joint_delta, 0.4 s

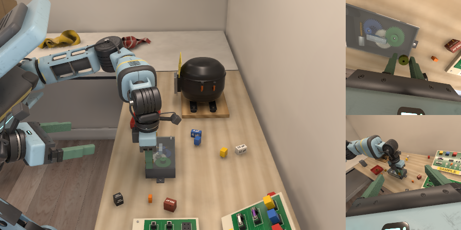R joints 102 55 -38 144 66 -62 -139, 443 -110 280, 66 69 -29, 73 -69 3, 110. L joints 134 22 -102 86 -77 85 73, 557 95 61, -1 0 -100, 20 -98 0, 33. Torso joints 344. Base. Camera 761 -724 742, -13 84 -53, 99 15 -1

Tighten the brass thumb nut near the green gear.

L505500492501504494674500 B500500500
